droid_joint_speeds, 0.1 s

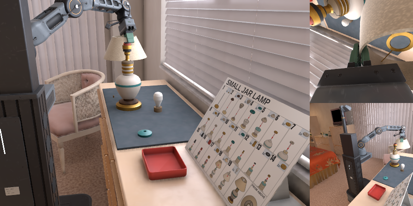R joints 47 51 46 -25 93 22, 392 -474 324, -43 -17 -89, 83 32 -46, 6. Torso joints 512. Base. Camera -1107 -350 498, 93 -16 -33, -17 -99 0

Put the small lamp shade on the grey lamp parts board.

[-0.03, 0.25, 0.34, 0.01, -0.46, 0.30, 1.00, -0.001, 0.000, 0.000, 0.00]
